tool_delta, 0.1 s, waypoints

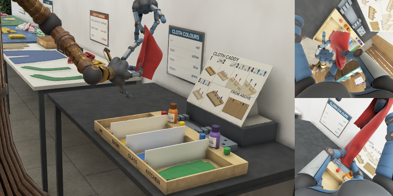R -35 411 1844, 64 5 76, 75 17 -64, 0, tips 0 -2 174, 140 0 161, 0 16 179, -140 0 161. L 19 244 1893, 20 91 -36, 87 0 49, 0, tips 0 5 175, 138 0 162, 0 -14 178, -138 0 161. Base. Camera 1521, 1 29 96, 100 -3 0

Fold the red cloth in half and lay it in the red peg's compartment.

R491493489506493498500t500504497i500500501m500490495r500500500 L504502508502502506500t500492495i502500498m500515492r499500499 B500499500
